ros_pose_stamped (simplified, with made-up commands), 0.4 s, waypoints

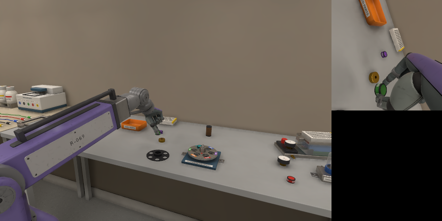R 684 -107 79, 14 -37 -92, 93 36 0, 6, tips 15 26 122, 16 61 122, 7 33 70, -8 29 64, -17 31 56. Base. Camera -132 -501 431, 88 38 -27, 40 -92 0
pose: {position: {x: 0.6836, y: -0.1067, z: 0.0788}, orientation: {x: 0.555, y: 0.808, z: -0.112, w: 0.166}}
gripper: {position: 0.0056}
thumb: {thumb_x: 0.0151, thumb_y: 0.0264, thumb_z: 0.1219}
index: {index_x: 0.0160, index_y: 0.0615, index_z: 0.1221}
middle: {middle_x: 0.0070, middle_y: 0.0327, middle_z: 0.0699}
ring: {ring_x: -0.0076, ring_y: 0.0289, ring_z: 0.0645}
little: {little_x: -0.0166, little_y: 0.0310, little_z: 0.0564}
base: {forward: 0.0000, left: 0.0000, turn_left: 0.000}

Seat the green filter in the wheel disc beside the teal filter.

pose: {position: {x: 0.6629, y: -0.2378, z: 0.0784}, orientation: {x: 0.595, y: 0.777, z: -0.126, w: 0.161}}
gripper: {position: 0.0000}
thumb: {thumb_x: 0.0161, thumb_y: 0.0376, thumb_z: 0.1189}
index: {index_x: 0.0174, index_y: 0.0527, index_z: 0.1195}
middle: {middle_x: 0.0070, middle_y: 0.0328, middle_z: 0.0698}
ring: {ring_x: -0.0080, ring_y: 0.0283, ring_z: 0.0637}
little: {little_x: -0.0165, little_y: 0.0310, little_z: 0.0578}
base: {forward: 0.0000, left: 0.0002, turn_left: 0.000}
